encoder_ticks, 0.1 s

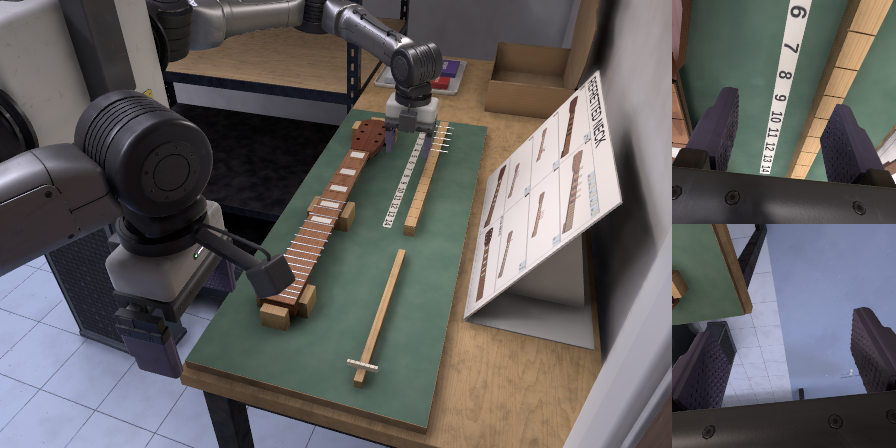R joints 117 68 -101 129 -74 94 -119, 380 -300 274, 0 0 -100, 0 -100 0, 94. L joints 73 67 -82 108 82 -85 -50, 472 372 92, -1 0 -100, 100 -3 -1, 64. Torso joints 336. Base. Camera 606 -572 638, -23 75 -62, 96 29 -1
3374,2817,894,3514,1207,3118,692,94,2880,2805,1117,3282,2978,1077,1483,64,336,0,0,2048

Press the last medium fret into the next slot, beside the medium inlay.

3375,2817,894,3514,1207,3118,692,94,2878,2806,1127,3178,2985,1085,1378,64,336,0,0,2048
